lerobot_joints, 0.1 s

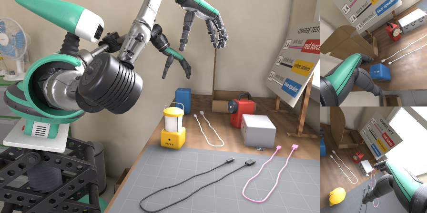R joints 124 68 -52 102 -92 104 -150, 502 -323 336, 6 5 -100, 100 6 6, 96, tips 15 -12 123, 21 106 124, 4 106 125, -13 107 122, -28 104 102. L joints 138 33 -96 101 85 -76 58, 575 30 189, -1 2 -100, -98 21 1, 96, tips 15 12 123, 21 -105 124, 4 -106 125, -12 -107 122, -28 -104 102. Torso joints 103. Base. Camera 183 -909 351, 30 91 -29, 95 -32 -1
{"right_j1.pos": 124.1, "right_j2.pos": 68.2, "right_j3.pos": -51.7, "right_j4.pos": 101.9, "right_j5.pos": -92.4, "right_j6.pos": 104.1, "right_j7.pos": -150.5, "right_grip.pos": 100, "right_thumb_x.pos": 15.0, "right_thumb_y.pos": -12.1, "right_thumb_z.pos": 123.1, "right_index_x.pos": 21.1, "right_index_y.pos": 105.7, "right_index_z.pos": 124.2, "right_middle_x.pos": 4.0, "right_middle_y.pos": 106.3, "right_middle_z.pos": 125.3, "right_ring_x.pos": -12.5, "right_ring_y.pos": 106.7, "right_ring_z.pos": 121.6, "right_little_x.pos": -28.1, "right_little_y.pos": 104.4, "right_little_z.pos": 102.2, "left_j1.pos": 138.1, "left_j2.pos": 33.2, "left_j3.pos": -95.7, "left_j4.pos": 101.5, "left_j5.pos": 84.9, "left_j6.pos": -75.8, "left_j7.pos": 58.3, "left_grip.pos": 100, "left_thumb_x.pos": 15.2, "left_thumb_y.pos": 12.1, "left_thumb_z.pos": 123.0, "left_index_x.pos": 21.0, "left_index_y.pos": -105.4, "left_index_z.pos": 124.3, "left_middle_x.pos": 3.9, "left_middle_y.pos": -106.1, "left_middle_z.pos": 125.2, "left_ring_x.pos": -12.4, "left_ring_y.pos": -106.8, "left_ring_z.pos": 121.8, "left_little_x.pos": -28.2, "left_little_y.pos": -104.4, "left_little_z.pos": 102.2, "t1.pos": 103.2, "forward.pos": 0.0, "left.pos": 0.0, "turn_left.pos": 0.0}

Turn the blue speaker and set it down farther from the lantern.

{"right_j1.pos": 124.2, "right_j2.pos": 68.2, "right_j3.pos": -51.7, "right_j4.pos": 101.9, "right_j5.pos": -92.5, "right_j6.pos": 104.1, "right_j7.pos": -150.4, "right_grip.pos": 100, "right_thumb_x.pos": 14.9, "right_thumb_y.pos": -12.0, "right_thumb_z.pos": 123.1, "right_index_x.pos": 21.1, "right_index_y.pos": 105.6, "right_index_z.pos": 124.3, "right_middle_x.pos": 3.9, "right_middle_y.pos": 106.3, "right_middle_z.pos": 125.3, "right_ring_x.pos": -12.6, "right_ring_y.pos": 106.7, "right_ring_z.pos": 121.6, "right_little_x.pos": -28.2, "right_little_y.pos": 104.3, "right_little_z.pos": 102.2, "left_j1.pos": 134.8, "left_j2.pos": 34.4, "left_j3.pos": -93.8, "left_j4.pos": 97.2, "left_j5.pos": 87.0, "left_j6.pos": -70.9, "left_j7.pos": 44.4, "left_grip.pos": 100, "left_thumb_x.pos": 15.4, "left_thumb_y.pos": 12.2, "left_thumb_z.pos": 122.5, "left_index_x.pos": 21.4, "left_index_y.pos": -105.3, "left_index_z.pos": 123.9, "left_middle_x.pos": 3.9, "left_middle_y.pos": -106.3, "left_middle_z.pos": 125.2, "left_ring_x.pos": -12.4, "left_ring_y.pos": -106.8, "left_ring_z.pos": 121.7, "left_little_x.pos": -28.1, "left_little_y.pos": -105.0, "left_little_z.pos": 101.7, "t1.pos": 103.2, "forward.pos": 0.0, "left.pos": 0.1, "turn_left.pos": 0.0}
